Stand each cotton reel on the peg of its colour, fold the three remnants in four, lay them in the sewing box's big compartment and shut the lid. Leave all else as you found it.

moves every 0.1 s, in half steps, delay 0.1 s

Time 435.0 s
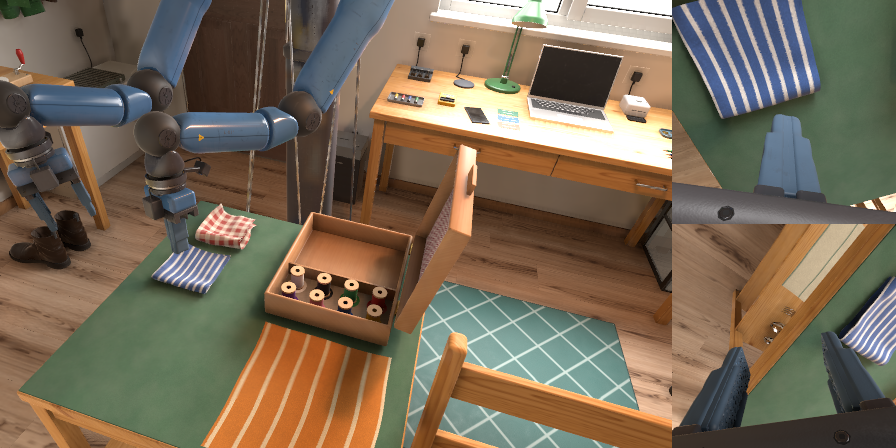C538 R382645417523597495583483553060e404608487 L434654409507598483576484437000e491609470

R493498479497484506500 L534490456494526501500
R493498479497484508500 L534490458494526501500
R491498479499484508500 L534490458494526503500
R491500479499482506500 L536490458494526503500
R491498479497482506500 L536490458492524501500
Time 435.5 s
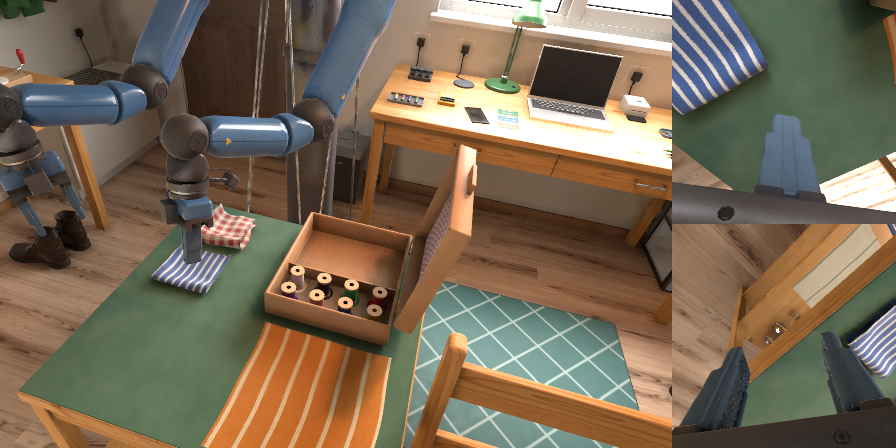C538 R379644411517598497573489567060e404604482 L445650397499597475557480420000e497612469

R493498479497484508500 L534490458492524503500
R493498479497484508500 L534492458492526501500
R492494481499484506500 L534496454490524497500
R494492483501486504500 L534502452489522495500
R492490483501486506500 L535506450487524492500
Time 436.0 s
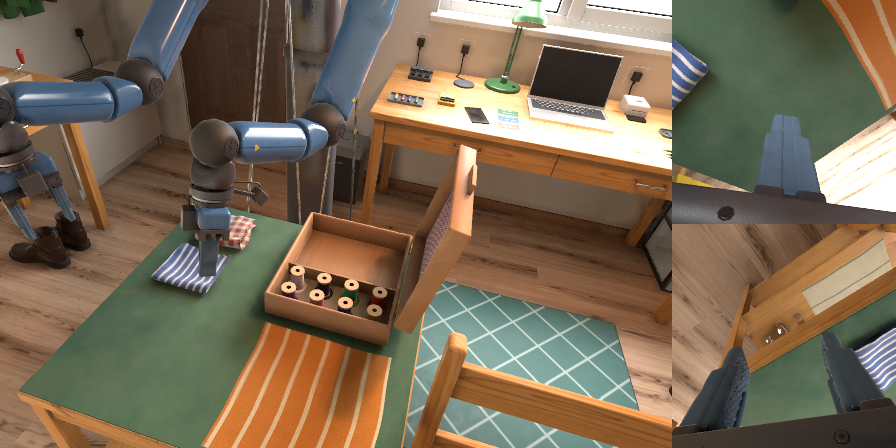C538 R377642407512599497562495578060e403600478 L454647386492594468537473411000e503613466

R492490483501484506500 L537508450487524490500
R494488481499484504500 L534506452487522492500
R494490483499484504500 L534504452487522492500
R494490483501484506500 L537506450487522492500
R494488483501484506500 L535506450487522492500
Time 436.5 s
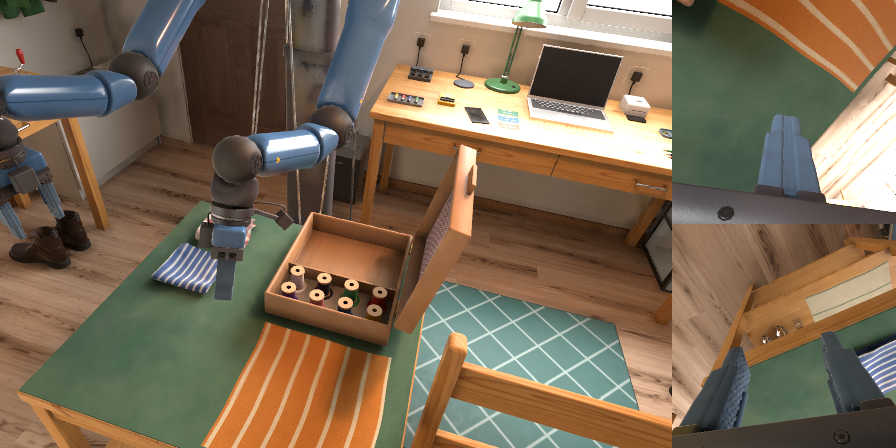C538 R375638403508600499549497587060e403595474 L464647373491590458514460410000e508613464

R494488483499484506500 L534506452487524492500
R492490481499484506500 L534506452487524492500
R494492481501484504500 L534506452487522492500
R494490483501484504500 L534506452487522490500
R492488483501484506500 L534506452487524490500
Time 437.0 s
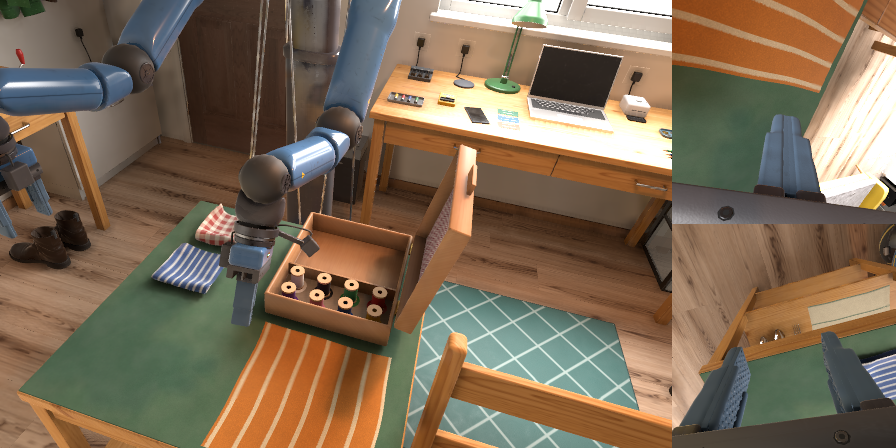C538 R373634399503600500535499594060e403590470 L473648360488585449490448415000e512612460

R494490483501486506500 L532506454487522492500
R498496486499492504500 L520504470490512497500
R499502492 L505504489
hold
L501504496
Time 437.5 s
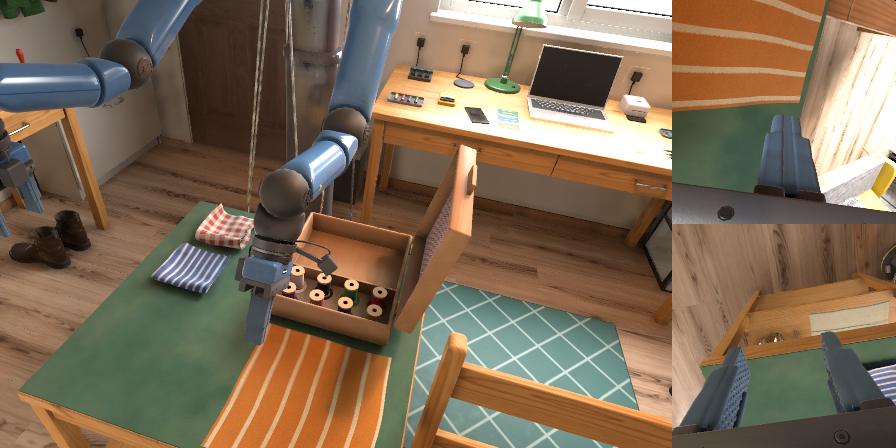C538 R372632397499600500527500596060e403587468 L479648353485582445478443421000e515611458

hold
hold
R501504492 L501508494
R501504492 L501508492
R501504492
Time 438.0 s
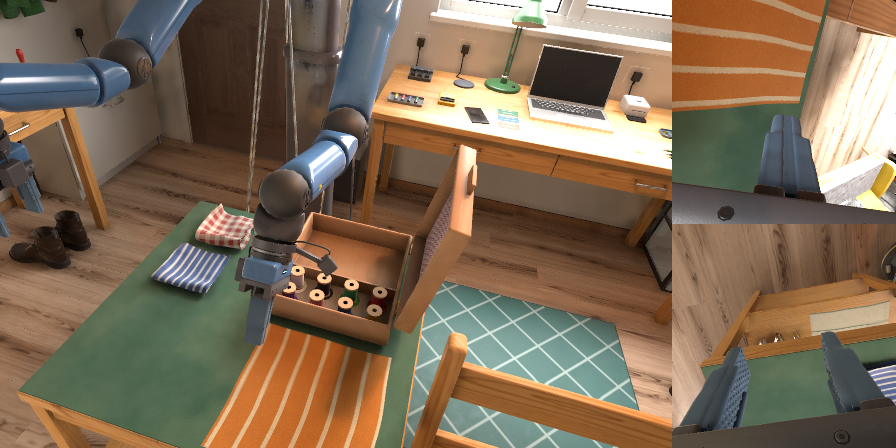C538 R372632397499600500527500596060e403587468 L479648353485582444478442421000e515611458

hold
hold
hold
R501510494e486522514 L501514496e490516513
R501526494e486536514 L501528496e490530513
R501542496e486550516 L499544496e490542513
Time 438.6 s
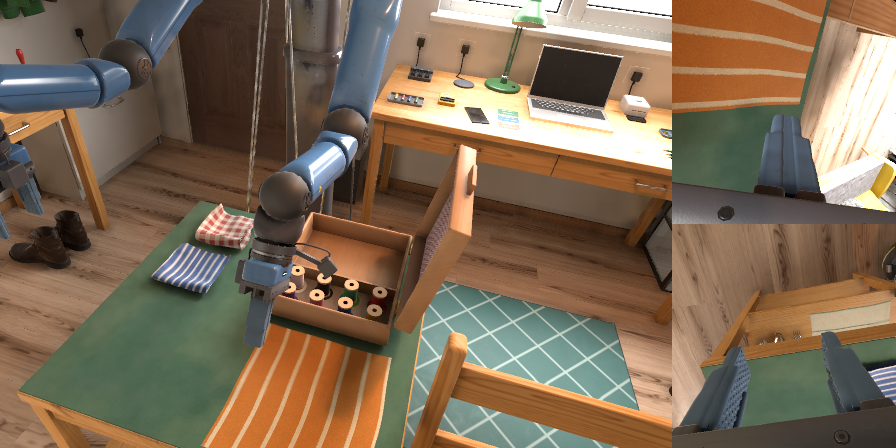C538 R372633397499600500527500596060e403587467 L479650353485582444478442421000e515611458

R501554494e486556516 L499554496e490546513
R499552494e486554514 L501552496e490548513
R501544494e486554514 L501546496e492546513
R501542496e486554514 L501544496e490546513
R501540496e486552514 L501542496e491546511
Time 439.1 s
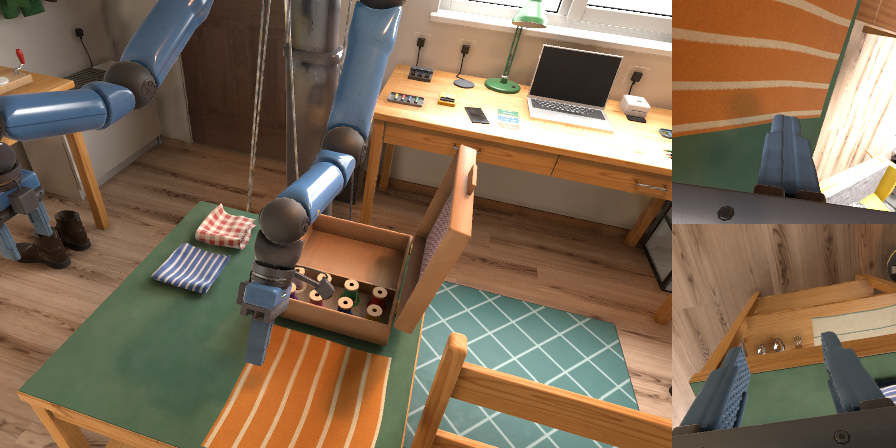C538 R372645397499600500527500596060e403597468 L478662353485582445478443421000e515622458

R501540496e486552514 L501542496e491546511
R501534494e486550512 L501536494e491544511
R501522494e486542512 L501522496e491536511
hold
hold
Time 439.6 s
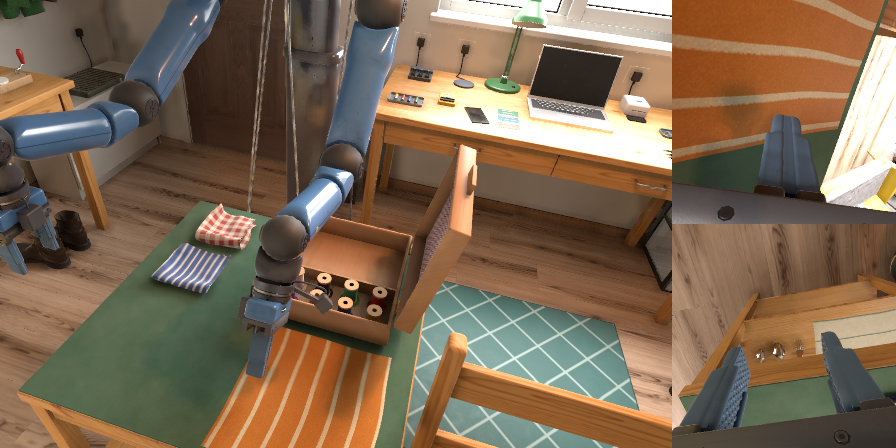C538 R372653397499600500527500596060e403607468 L478669353485582444478442421000e515632458

R501504496
hold
hold
L501512494
L501518496
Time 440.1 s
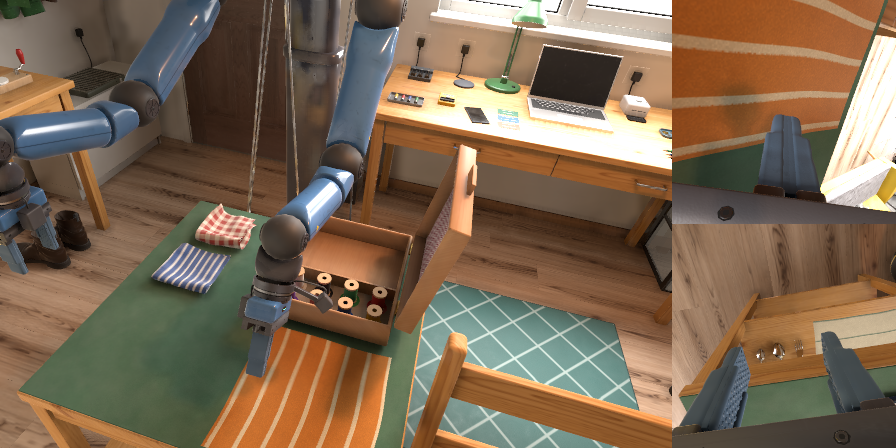C538 R372653397499600500527500596060e403607468 L478669353485582444478442421000e515632458

L499520496502502500500
L499520496
L499520496
L499522496
L499518496
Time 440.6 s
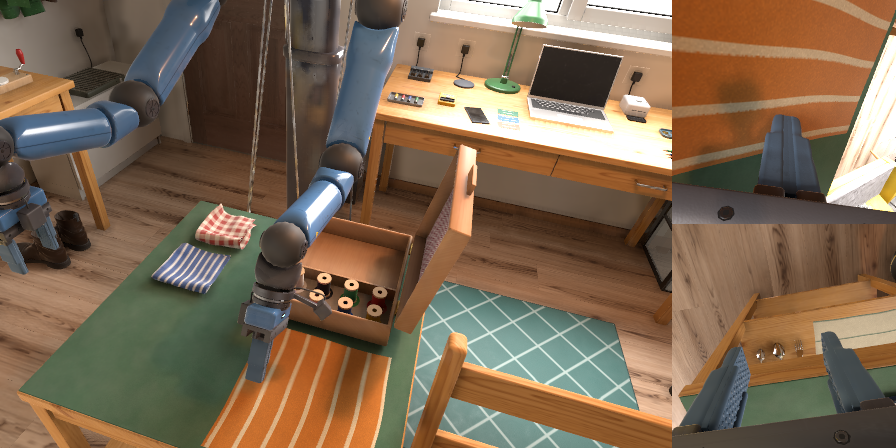C538 R372653397499600500527500596060e403608468 L478674353484582445477443421000e515632458

hold
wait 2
L502508496
hold
L501510496
L501510496
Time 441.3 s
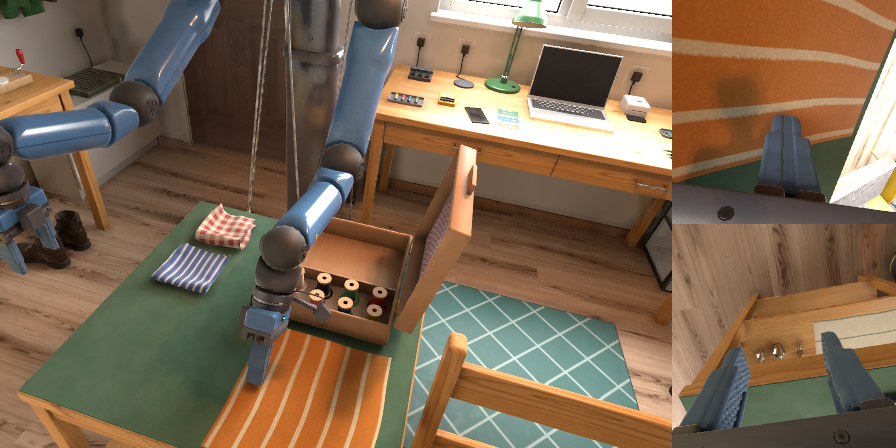C538 R372653397499600500527500596060e403608468 L478675353484582445477443421000e515632458

L501510496
L501512496
hold
hold
hold
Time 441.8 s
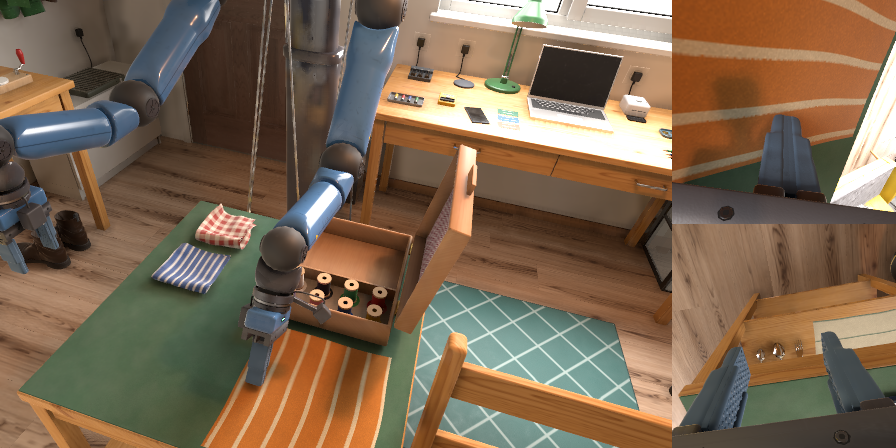C538 R372653397499600500527500596060e403607468 L478675353484582445477443421000e515632458

L498512498
L492512501
L481512504
L471512508
L464512512
L462512513
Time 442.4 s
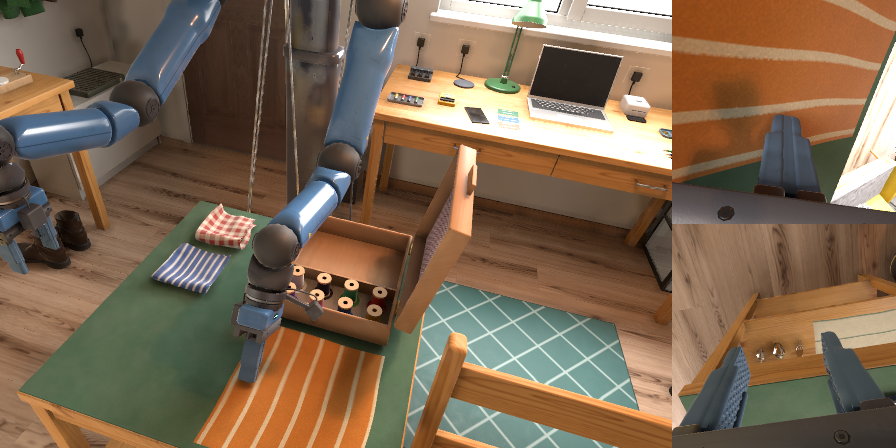C538 R372653397499600500527500596060e403608468 L474675354485582445477442421000e514632459

L462512513
L462512513
L462512513
L460512513
L460512513
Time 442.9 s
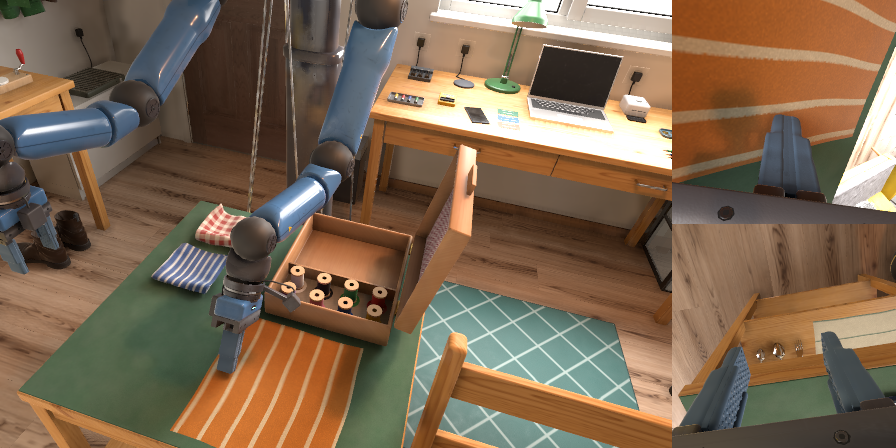C538 R372653397499600500527500596060e403608468 L465675358485582444478442421000e510632460

L462512513
L462512513
L462510513
L464512514
L470510510
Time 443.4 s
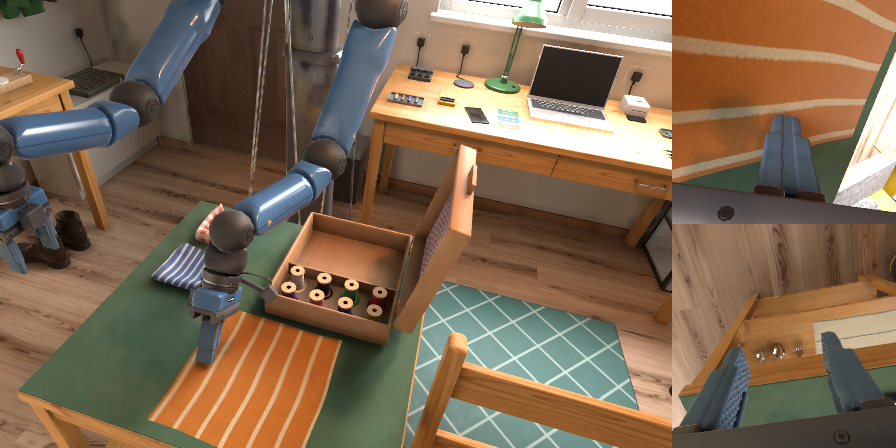C538 R372653397499600500527500596060e403608468 L454675362485582445478442421000e505631461

L477510507
hold
hold
hold
L492510501
L483510504
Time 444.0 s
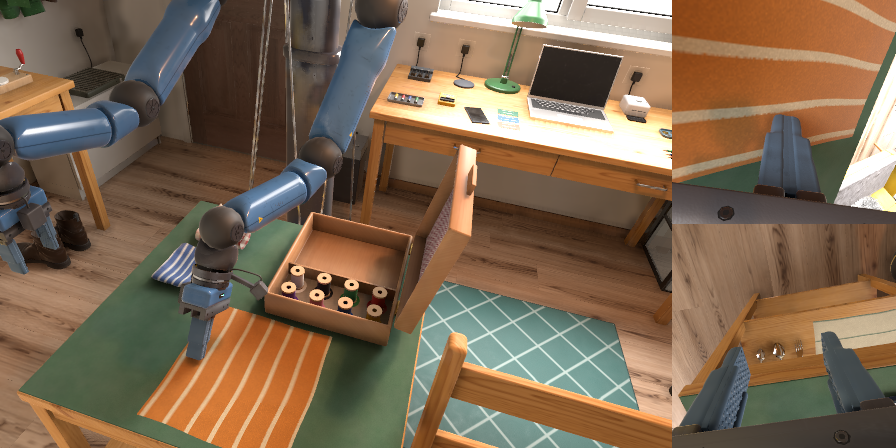C538 R372653397499600500527500596060e403608468 L450675364485582445477443421000e503631462

L471510506
L461510509
L456510511
L456510511
L456510513
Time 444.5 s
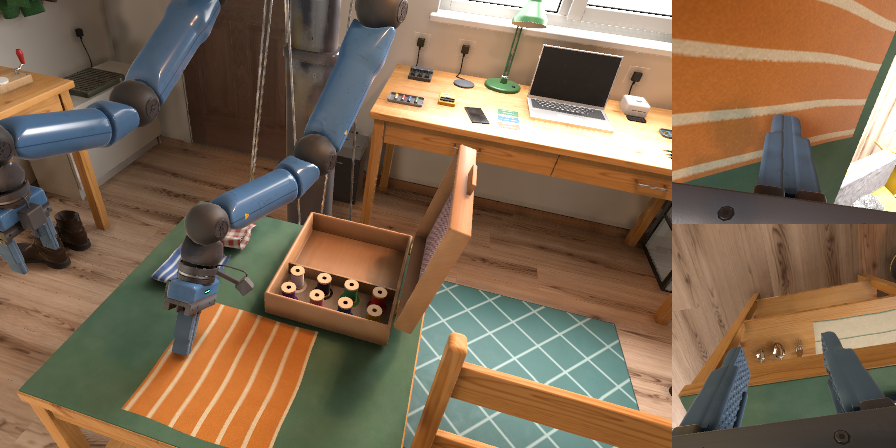C538 R372653397499600500527500596060e403608468 L442675366485582445478443421000e499629462

L456510513
L456510513
L456510513
L456510511
L456510511
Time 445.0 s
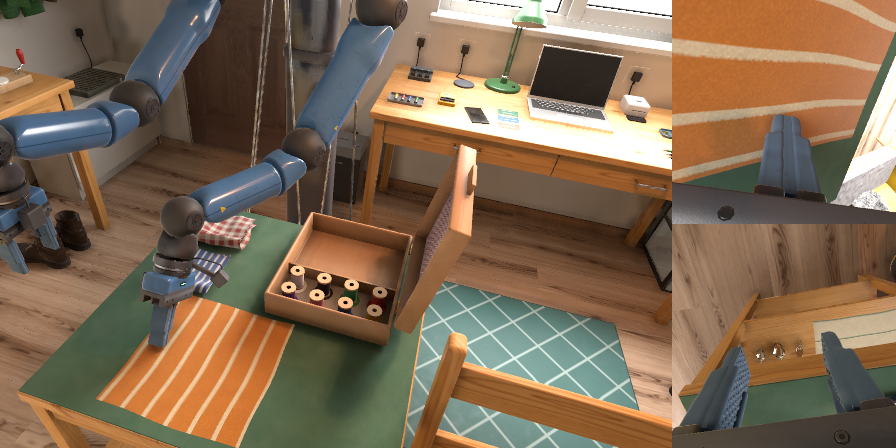C538 R372653397499600500527500596060e403608468 L432675370485582445478443421000e493625461

L456510513
L456510513
L456510513
L456510513
L456510513
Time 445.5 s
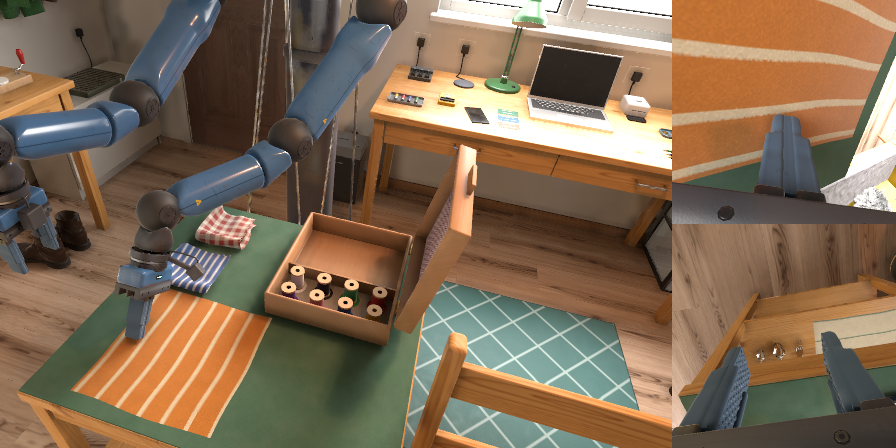C538 R372653397499600500527500596060e403608468 L420675373485582445478443421000e485619461

L456510513
L460510513
L470510510
L481510506
hold
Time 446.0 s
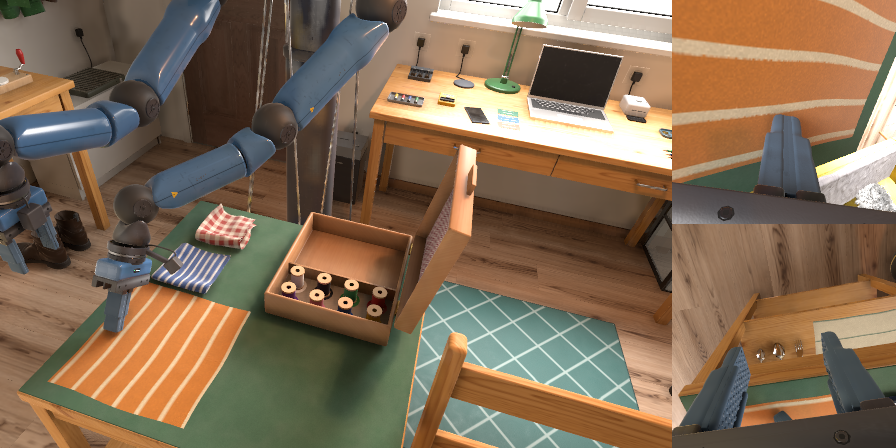C538 R372653397499600500527500596060e403608468 L410675376485582445478442421000e478611459

L498510500
hold
L500508500502500500540
R499502494 L500498500502500500540
R501498494500500498500 L502482500502500500540
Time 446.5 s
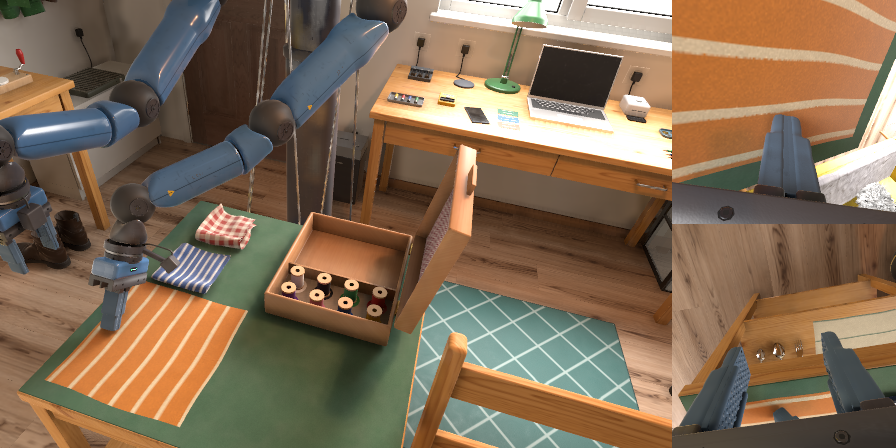C538 R372653397499600500527500596060e403608468 L408675377485582445478443421000e477610459

R503494494 L504468501500500500540
R503494494 L508466501500500500540
R511490489 L519464496506500499534
R522486483 L538462489512500498500
R529484477 L548460484517500496500
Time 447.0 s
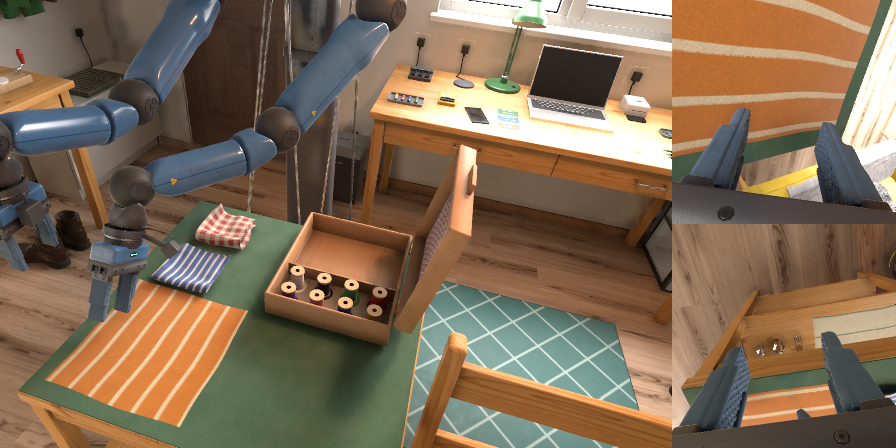C538 R374650396500600500527500596060e403607467 L411665377485584447477445419060e480614461

R531484478 L552462484521500495500
R531482476 L552458486521500495500
R531480476 L552458486519500494500
R531480478 L550458486519500494500
R531482478 L550460486519500494500
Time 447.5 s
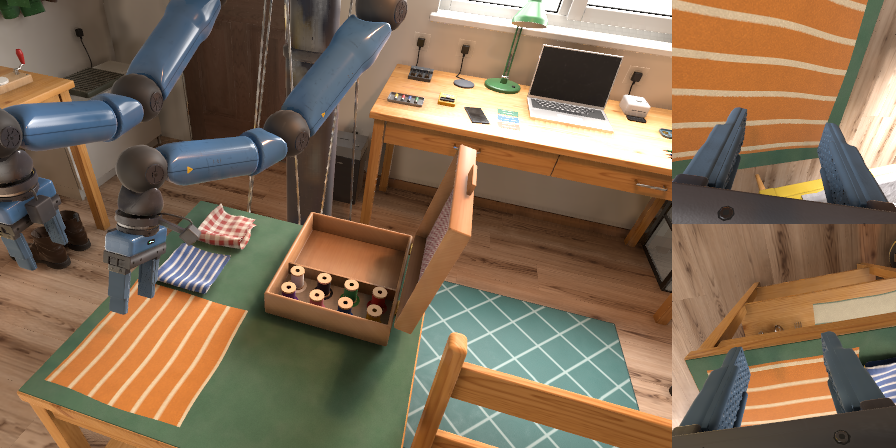C538 R383644391500600500527500596060e407602463 L425653374489592463475461411060e485613454

R536482474 L546462484519500494500
R544482473 L540468485517500494500
R548482472 L534470486517500496500
R548482472 L534472488517500496500
R548482472 L532472488517500494500
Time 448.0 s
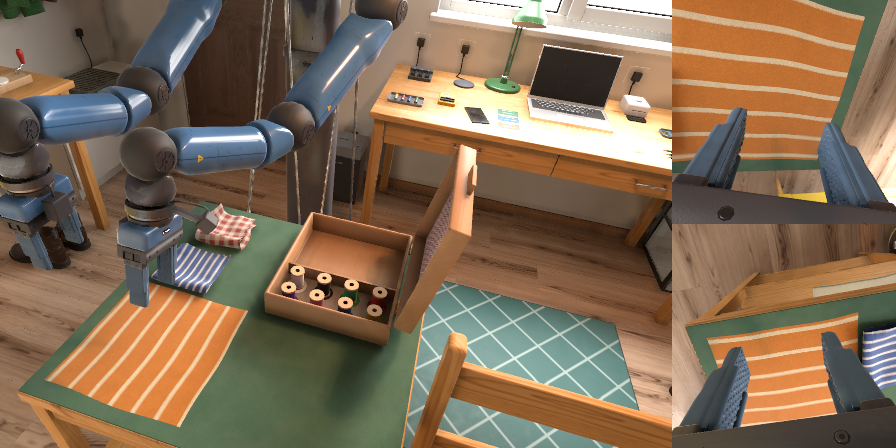C538 R393638386500600500527500596060e412597459 L435643372493597477474476407060e488605446

R548482470 L532472486517500494500
R548482470 L532470486517500496500
R548482468 L534472486515500496500
R548482468 L532472486515500496500
R548480468 L532470484517500496500
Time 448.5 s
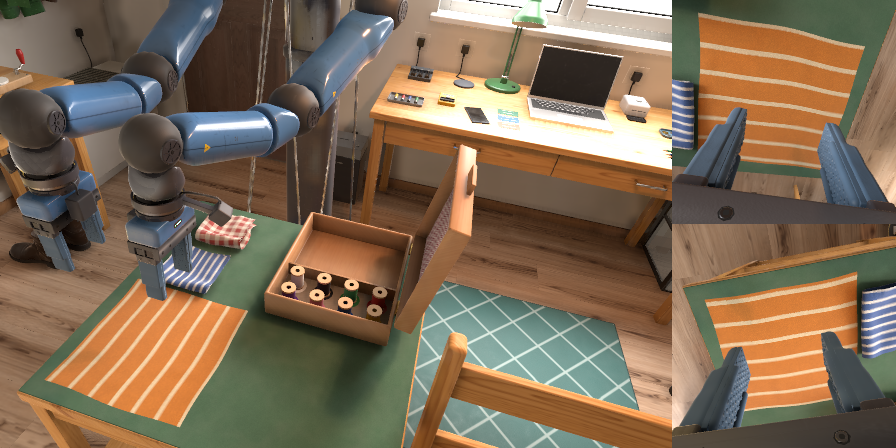C538 R407631380500600500527500596060e419588455 L445633369498600493473493404060e489593438

R536488472 L522478489513500496500
L509494491
R502504486
hold
hold
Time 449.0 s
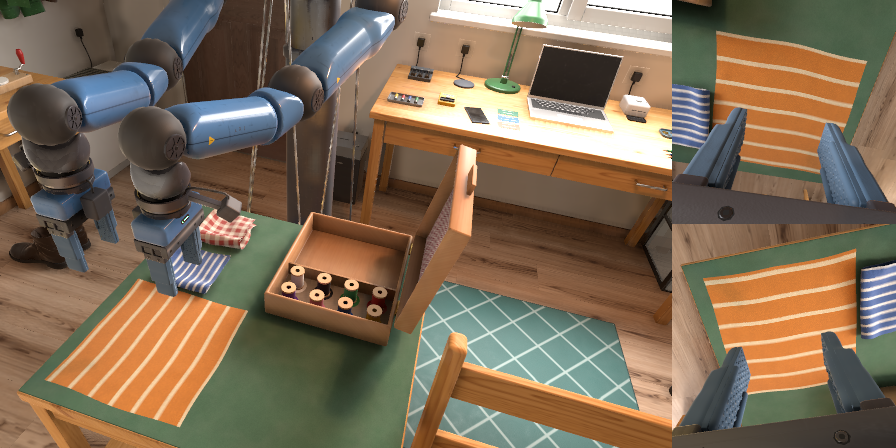C538 R413629377500600500527500596060e423581452 L449629368500600501473501404060e491583433

hold
hold
R501502490
hold
hold
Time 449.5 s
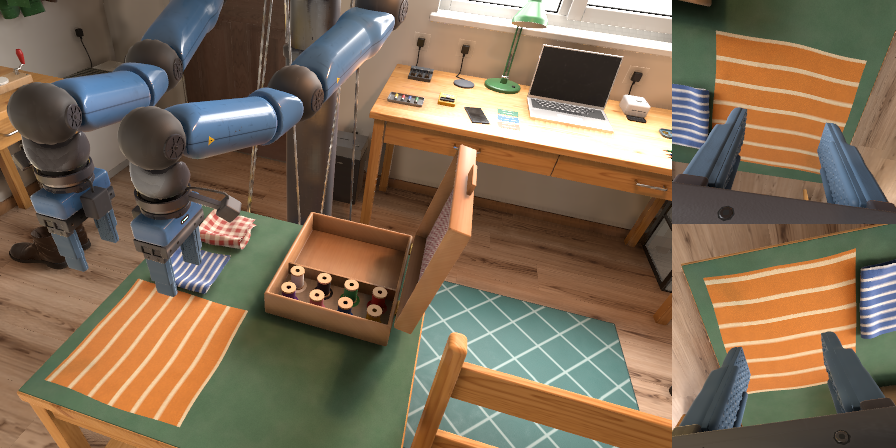C538 R414628377500600500527500596060e423582452 L449629368500600500473500404060e491583433

hold
R502508488 L499508494
R502518488e483546510 L501516494e484522512
R502530488e483560510 L501530494e484538512
R500542486e483570510 L499542494e484548512
R500550486e483574510 L499550494e484550512
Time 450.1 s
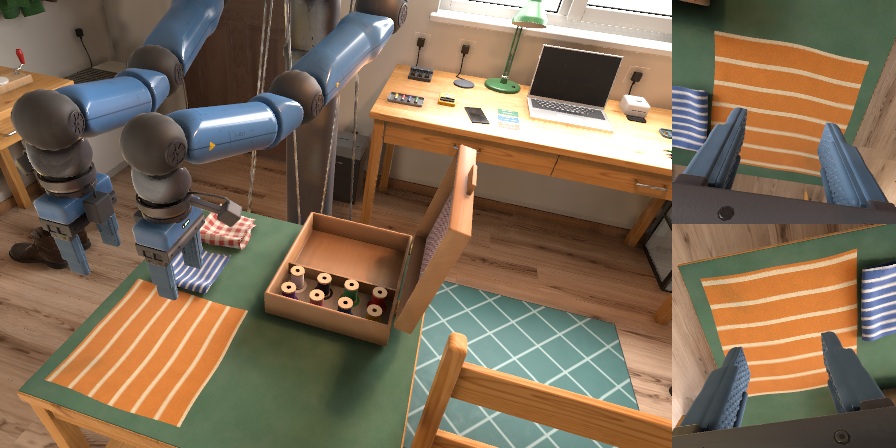C538 R414632378500600500527500596060e423585453 L450632368500600500473500404060e491587434

R500556488e484576512 L499556494e484552512
R500554488e484576512 L499554494e484550512
R502548488e485574510 L499548494e485550510
R501546490e485574510 L499546494e485552510
R501548490e485574510 L501550494e484552512
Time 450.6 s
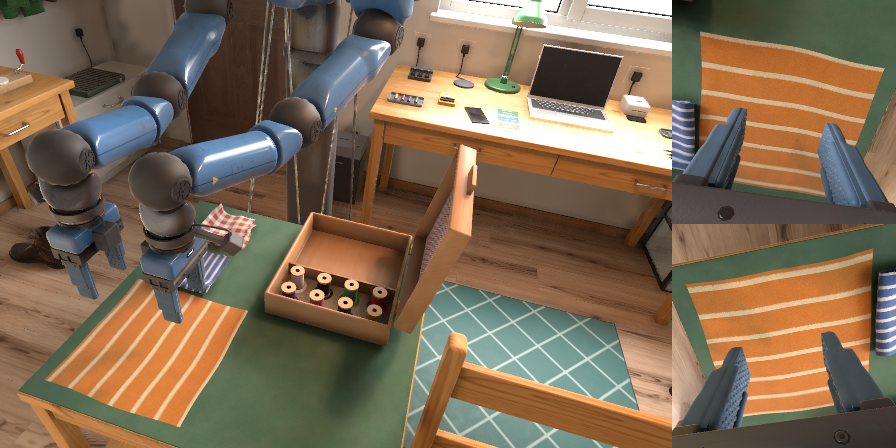C538 R414645377500600500527500596060e423598453 L449646368500600500473500404060e491599434

R500546488e485570510 L501546494e485548510
R500544488e485570510 L499544494e485548510
R500544488e485572510 L499546494e485550510
R501546490e485572510 L499548496e485552510
R501548490e485572510 L499546494e487550510
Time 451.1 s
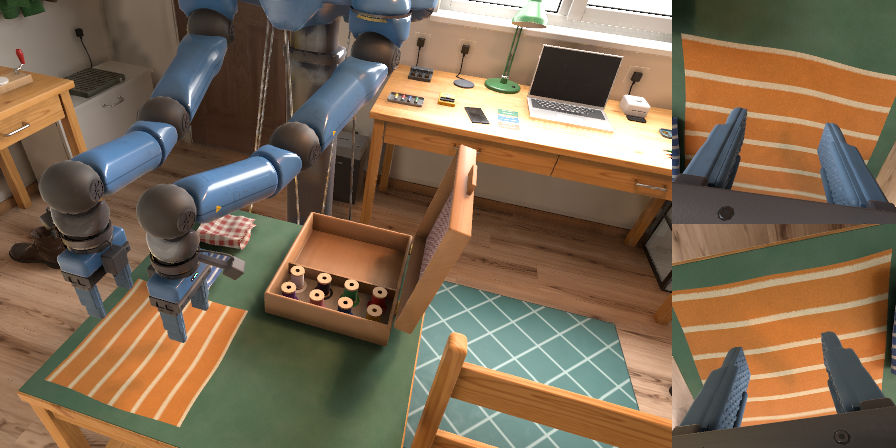C538 R414657377500600500527500596060e423610453 L449658368500600500473500404060e491611434

R501546490e485570510 L501546494e487550510
R500538488e485566508 L501538494e487546510
R499526490e485556508 L499526496e485536508
L499514496
hold
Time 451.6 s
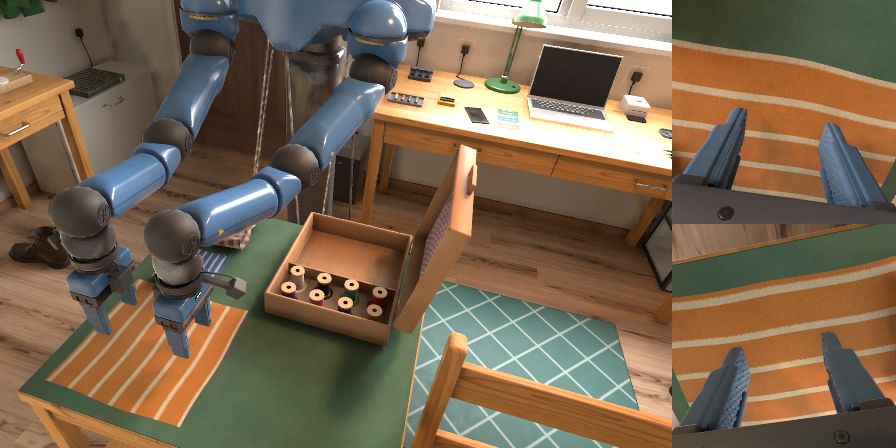C538 R414667377500600500527500596060e422621453 L449668368500600500473500404060e490622434

R501504490
hold
hold
R501512490 L499512494
R501518490 L499516494
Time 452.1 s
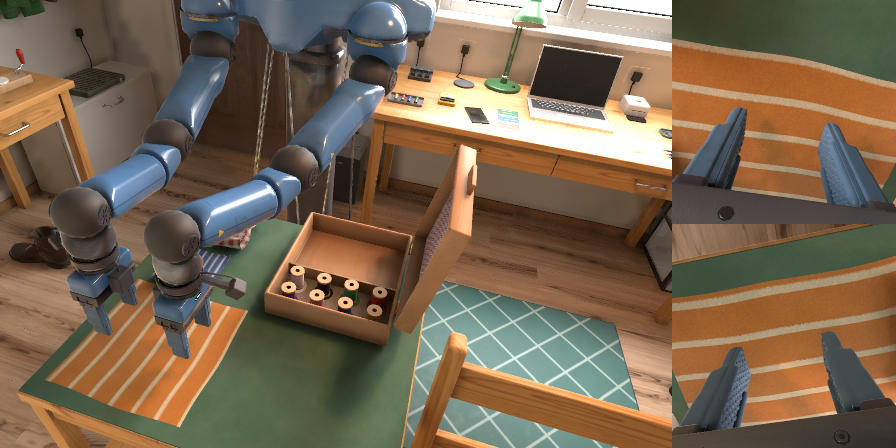C538 R414667377500600500527500596060e423621453 L449668368500600500473500404060e490622434

R503524488 L497522492
R503528488 L497526492
R502532488 L497528492
R502532488 L495530491
R502526488 L495524491
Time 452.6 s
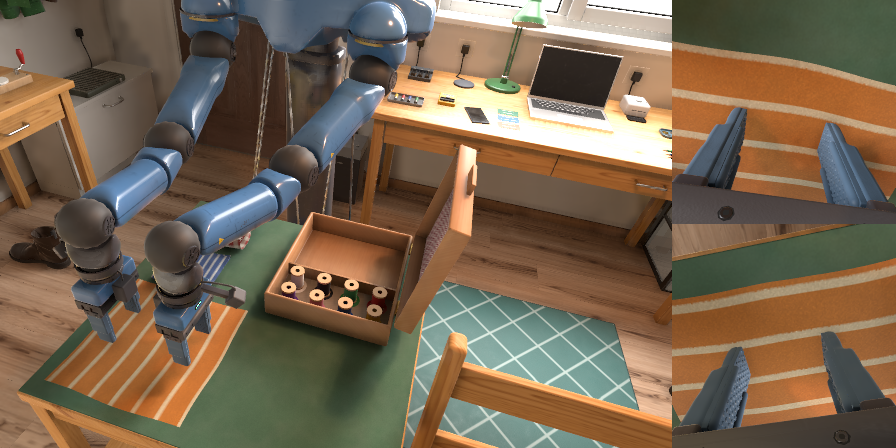C538 R414673377500600500527500596060e423623453 L449673367500600500473500404060e490622434

R502520488 L497518492
L499512492
L499508492
hold
R501506490500502500500
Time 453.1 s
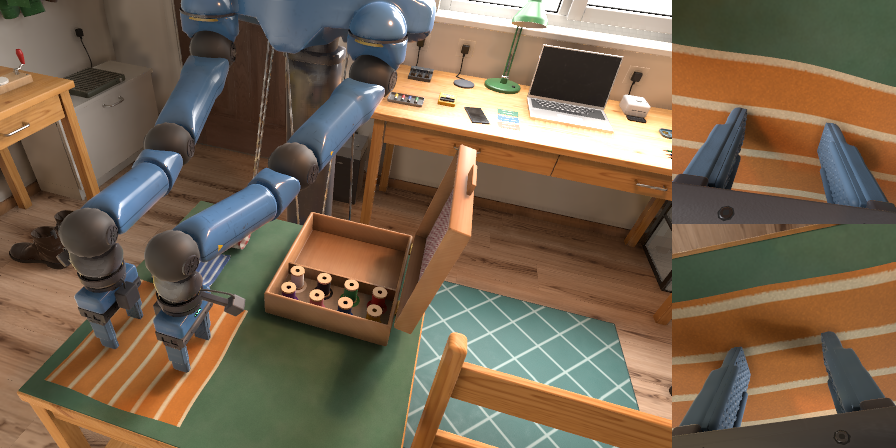C538 R414676377500600500527500596060e423623453 L448676367500600500473500404060e490620433

hold
hold
hold
R500506488 L499508494
R500510488 L499512494
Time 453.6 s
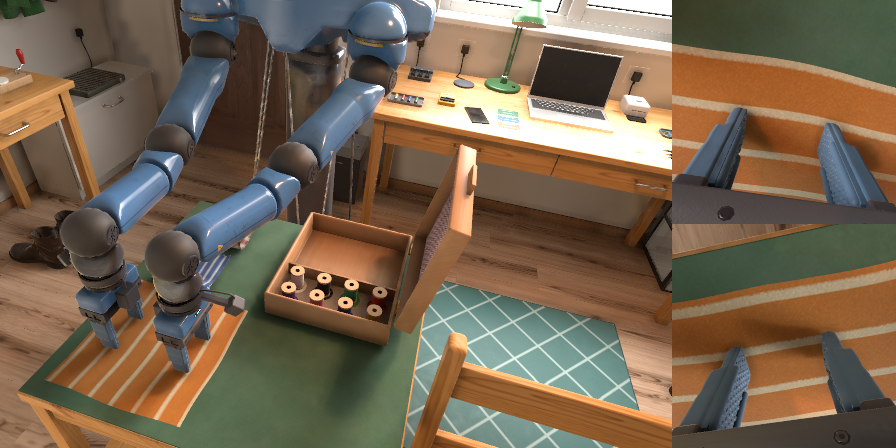C538 R414676377500600500528500596060e423624453 L448676367500600500473500404060e490620433

R502512488 L499512494
R501512490 L499512494
R502514488 L499514492
hold
hold
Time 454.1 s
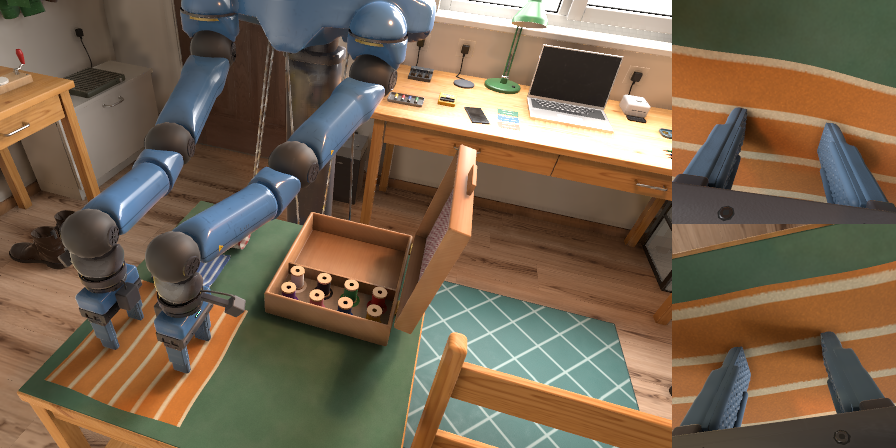C538 R414677377500600500528500596060e423624453 L448677367500600500473500404060e490620433

R502514488500500498497 L497514494500500500497
hold
hold
L499514492502500500497
R500516488500500500497
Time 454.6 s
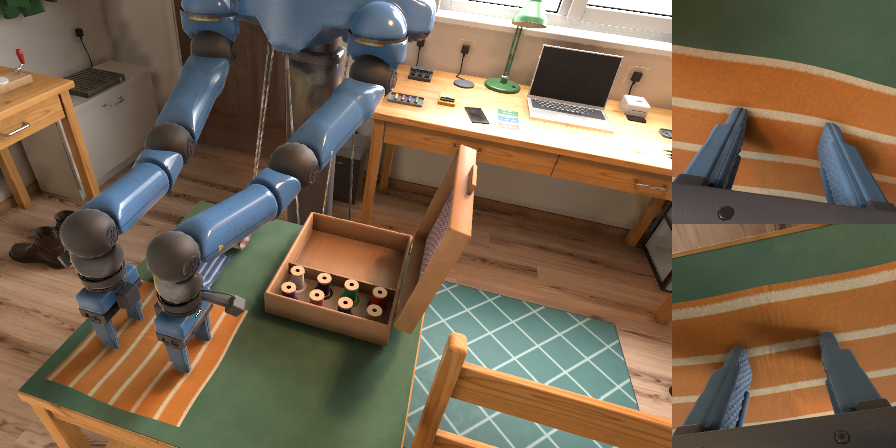C538 R414677377501600500528500596057e423624453 L448677367500600500473500404057e490621434

L497514492500500500497
R500514486500500500497 L497516492
L497516492502500500497
R500514486500500500497
L499516492500500500497
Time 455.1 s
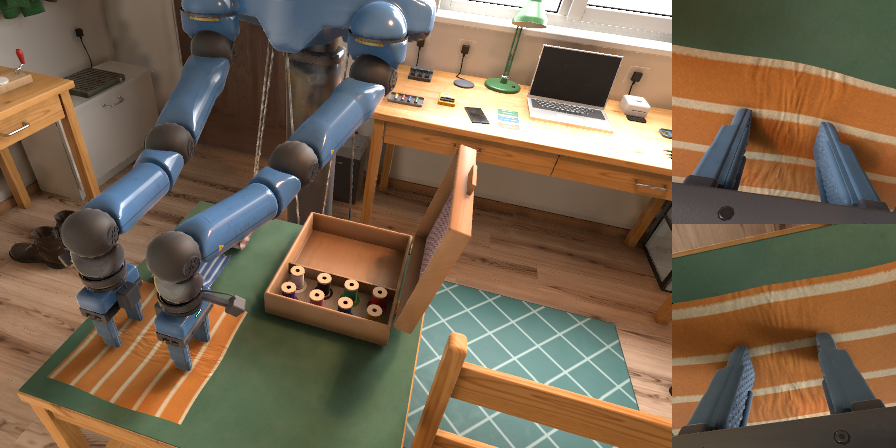C538 R414677377500600500528500596051e423624453 L448677367500600500473500404052e490620433

R500516486500500500497
L497516492502500500497
R500516486500500500497 L497514490
L497514490500500500497
R500514486500500500497
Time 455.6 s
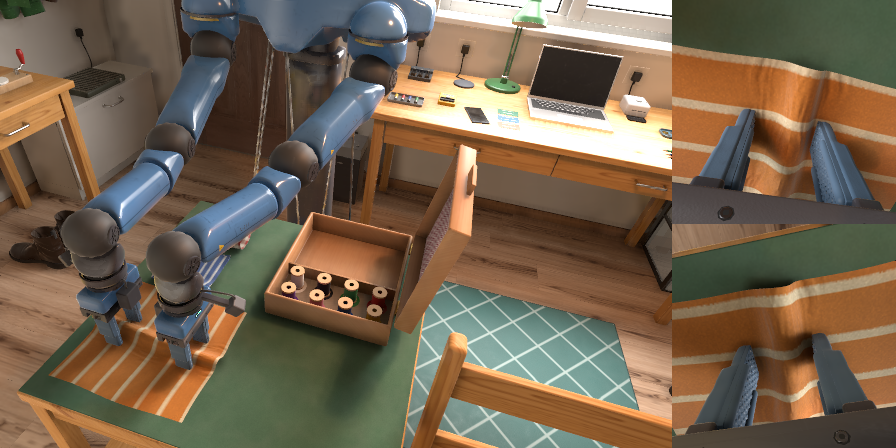C538 R414677377500600500528500596046e423624453 L448677367500600500473500404047e490620433

L499516492500500500497
R500516486500500500497
L497516490502500500497
R500514486500500500497 L497516490
L497514490500500500497
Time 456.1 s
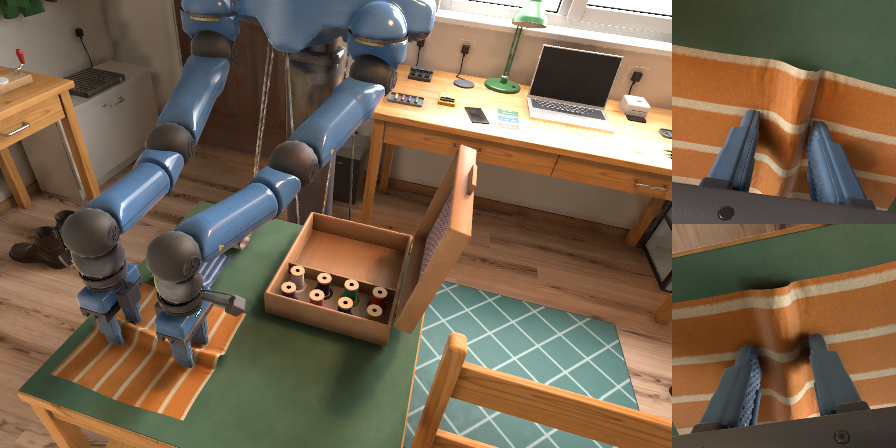C538 R415677377500600500527500596039e423624453 L448677367500600500473500404040e490620433

R498516484500500500497
L499516492500500500497
R500516486500500500497
R500514486 L497516490502500500497
R500514486500500500497 L497518490
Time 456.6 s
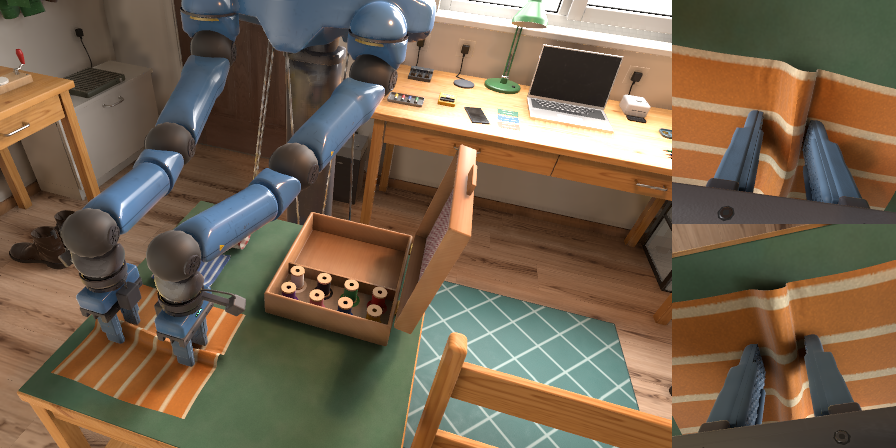C538 R414677377500600500527500596035e423624453 L448677367500600500473500404033e490621434

R500516486 L499516490500500500497
R500516486500500500497
L499516492500500500497
R498516486500500500497
L497516490502500500497
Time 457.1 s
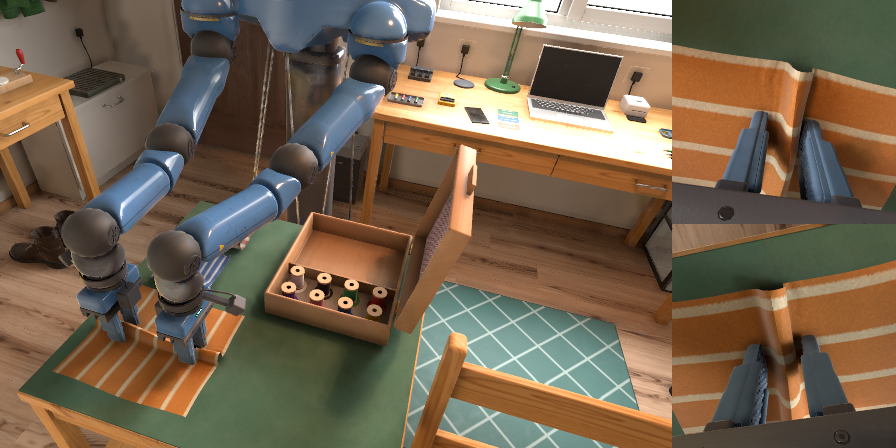C538 R415677377500600500527500596028e423624453 L448677367500600500473499404028e490622434

R500516484500500500497
L497516490500502500497
R500516486500500500497
L499516490500500500497
R498514486500500500497
